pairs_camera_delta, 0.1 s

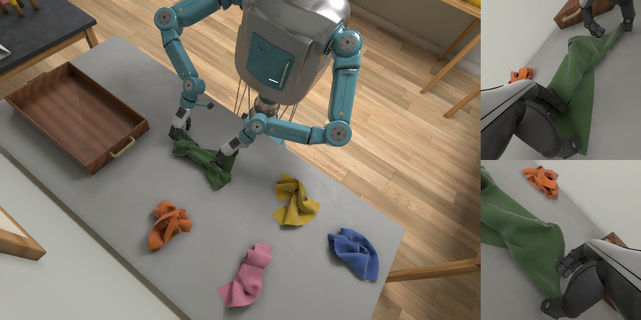R -254 -118 1140, -12 48 87, -59 67 -45, 50, tips 15 14 124, 21 79 125, 4 79 126. L -54 -9 1105, -13 48 87, 84 -41 36, 49, tips 15 -15 125, 21 -79 125, 4 -79 125. Base. Camera 1792, 12 -47 -87

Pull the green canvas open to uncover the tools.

R: position x=+0 y=+1 z=+3 grip=+1 thumb thumb_x=+0 thumb_y=+0 thumb_z=+0 index index_x=+0 index_y=+1 index_z=+0 middle middle_x=+0 middle_y=+0 middle_z=+0 | L: position x=+0 y=+2 z=+3 grip=-1 thumb thumb_x=+0 thumb_y=+0 thumb_z=+0 index index_x=+0 index_y=+0 index_z=+0 middle middle_x=+0 middle_y=+1 middle_z=+0 | base forward=+0 left=+0 turn_left=+0.0
